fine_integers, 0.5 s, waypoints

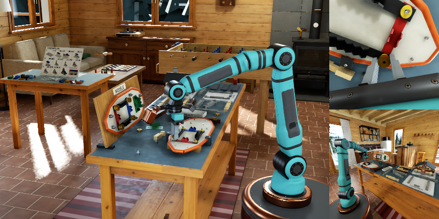R 702 97 63, 0 0 -100, -22 98 0, 27. Base. Camera 965 1904 735, -11 -95 -28, -99 12 0
70225,9732,6307,-3485,31211,28,2692,0,0,0

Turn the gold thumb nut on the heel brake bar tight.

70209,9692,6291,15838,27123,4,22,-1,-12,-2
